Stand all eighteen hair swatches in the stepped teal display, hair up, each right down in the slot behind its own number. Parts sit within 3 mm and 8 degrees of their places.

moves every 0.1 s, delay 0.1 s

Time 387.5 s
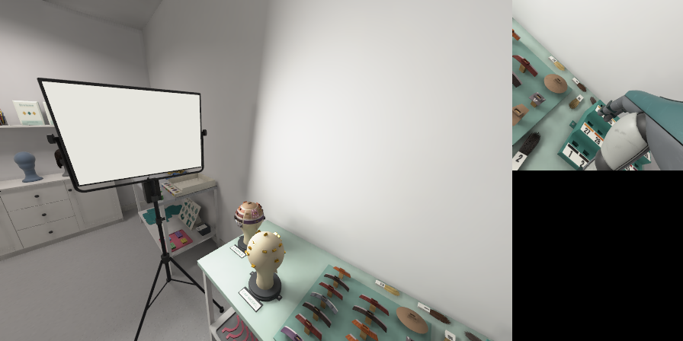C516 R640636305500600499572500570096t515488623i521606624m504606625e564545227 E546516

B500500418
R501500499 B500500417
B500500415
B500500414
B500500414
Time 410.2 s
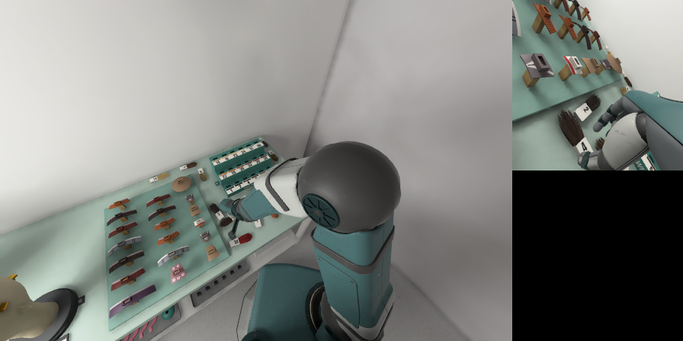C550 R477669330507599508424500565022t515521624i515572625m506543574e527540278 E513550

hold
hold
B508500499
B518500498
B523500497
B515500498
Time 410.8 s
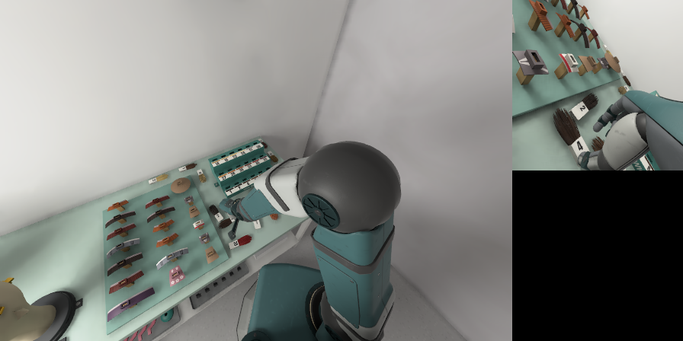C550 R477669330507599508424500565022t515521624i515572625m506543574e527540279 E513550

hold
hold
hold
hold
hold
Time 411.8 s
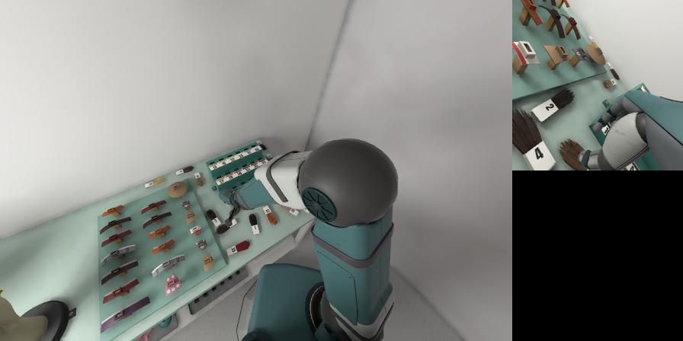C550 R475664345505600506431499572019t515524624i516571625m506543573e528541282 E513550

R495477557498511503500
R495476559499511504500
R495477559499511504500
R495477558498511504500
R496477558498511504500
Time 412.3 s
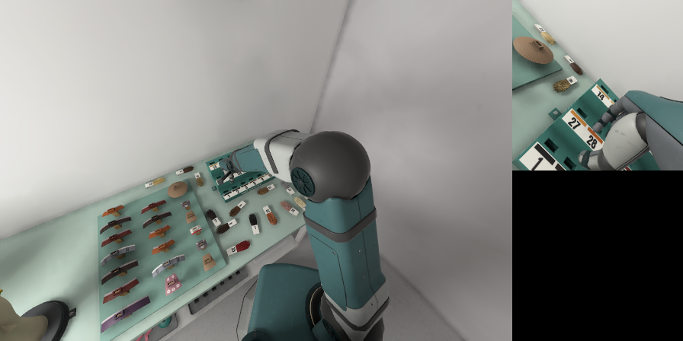C550 R472651375501600501447499585019t515523624i516571625m506543574e526547293 E513550

R495477558499510504500
R495478558499510504500
R494482559499509504500
R493490558499509504500
R491513549499508504500
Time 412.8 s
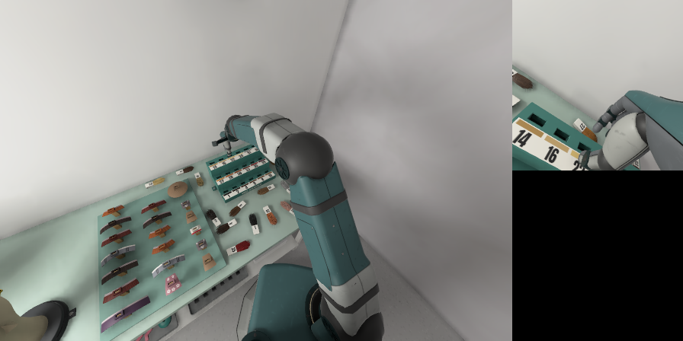C550 R468640407494600498464500593019t515523624i516571625m506543574e522563309 E513550

R490537537500506504500
R490550526500505504500
R490552520500504503500
R492547515500502502500
R493538511501502502500
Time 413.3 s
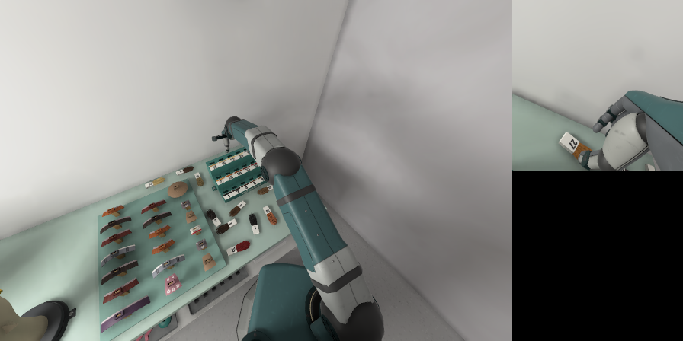C550 R463661423488599496473501596019t515523624i516571625m506543574e517587322 E513550

R496521506
hold
R500500500
R500500500500500500500
hold
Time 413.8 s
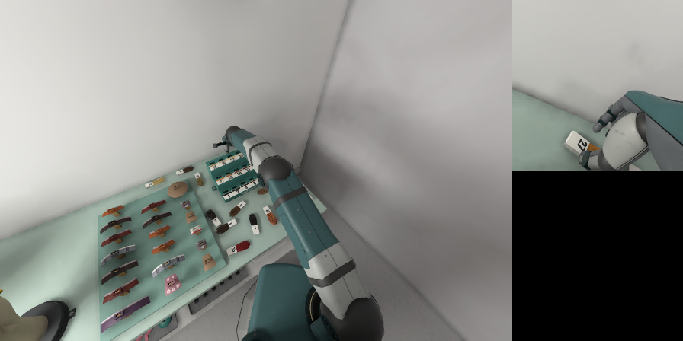C550 R462669426486599497475500597019t515523624i516571625m506543574e516592324 E513550

hold
R500503500
R500508500
R499511500
R499511500500499499500
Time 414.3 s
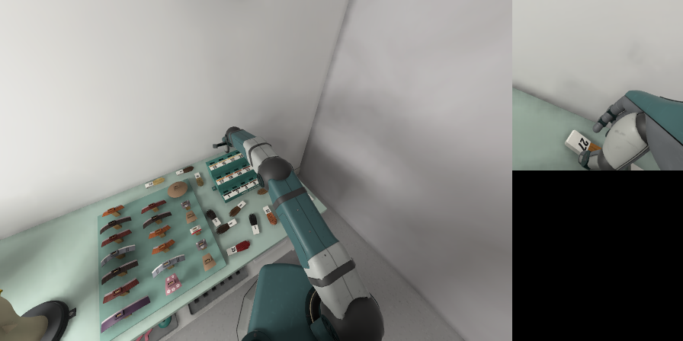C550 R462671426486599497475500597019t515523624i516571625m506543574e516594324 E513550

R500510500
R500509500500500500500
R500506500
hold
hold
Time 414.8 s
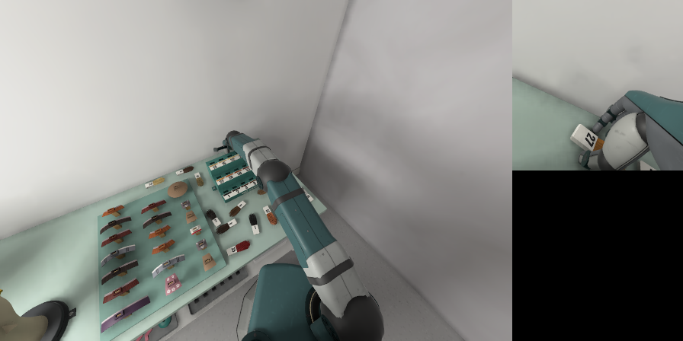C550 R461676426487599496474500597019t515523624i516571625m506543574e516597325 E513550

Rt500505500i499496500
hold
Rt500505500i500496500
Rt500504500i500496500
Rt500504500i500496500
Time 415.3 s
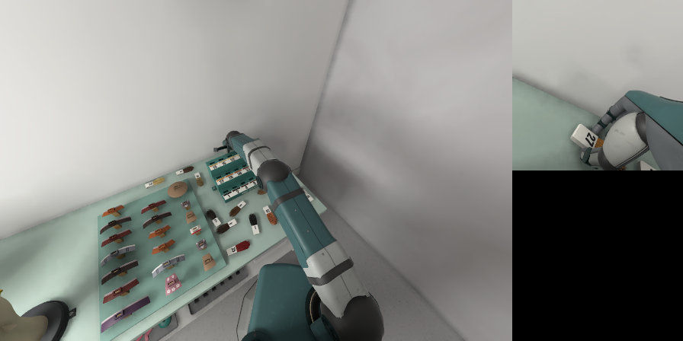C550 R461676426487599496474500597012t515528624i515566625m507543574e516597325 E513550

Rt500504500i500496500
Rt500502499i500498499m500500499
Rm500500498
R501499500m500500497
R501494500
R500488500
R500479499
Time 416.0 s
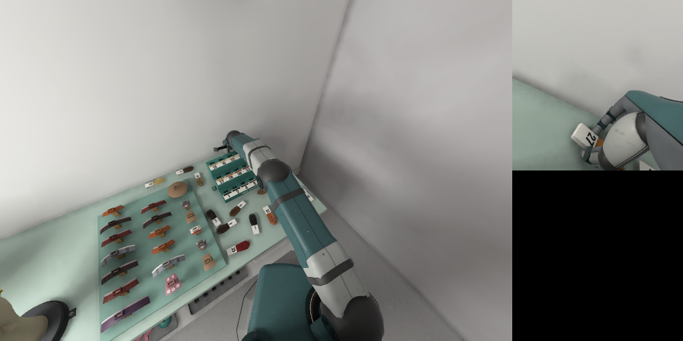C550 R462674426487599497474500597010t515529624i515565625m507543571e516595324 E513550

R500470499
R500459499
R501453498
R506454489
R512461479
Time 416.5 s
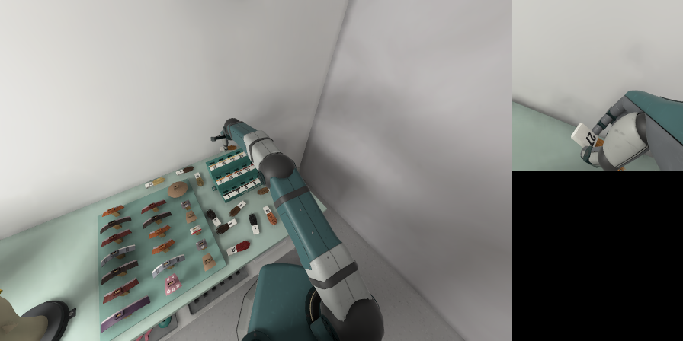C550 R462654425486599497474500597010t515529624i515565625m507543571e518582320 E513550

R518475467
R522489459
R524497456
R524500455
R524501455499501500500
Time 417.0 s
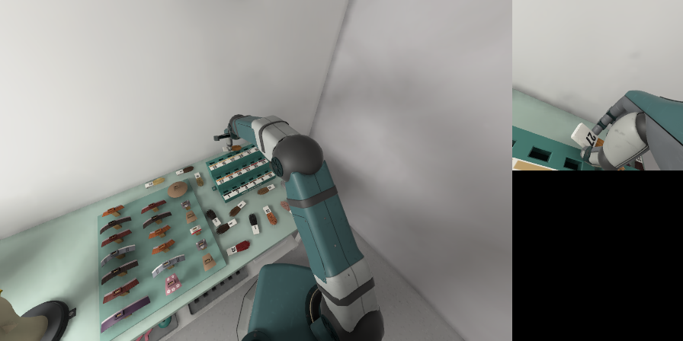C550 R472645405486599497474499597010t515529624i515565625m507543571e526556305 E513550

R525500455
R525500455
R524502455
R524506456
R523512458
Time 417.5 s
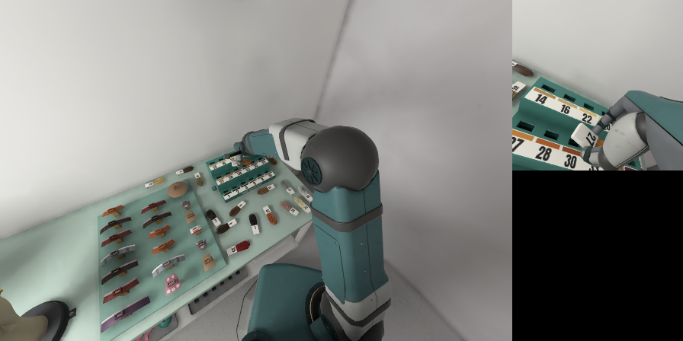C550 R485646380486599498475499597010t515529624i515565625m507543571e534542288 E513550

R521520461499501500500
R520527464
R519532466
R518535467
R517536468
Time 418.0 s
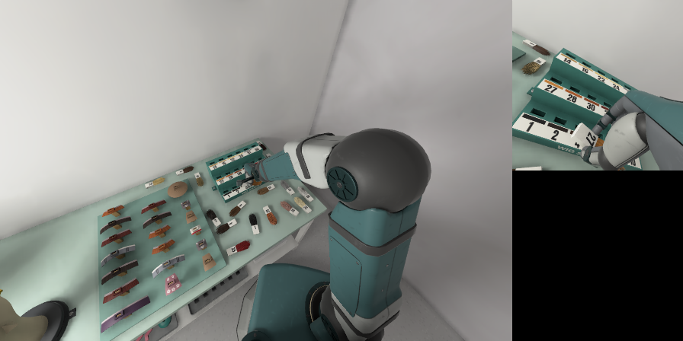C550 R496659360486599497476499597010t515529624i515565625m507543571e537540283 E513550

R516535471
R510527481499500500500
R504519493
R501514499500499499500
R500510500500498498500t500501500m500500499
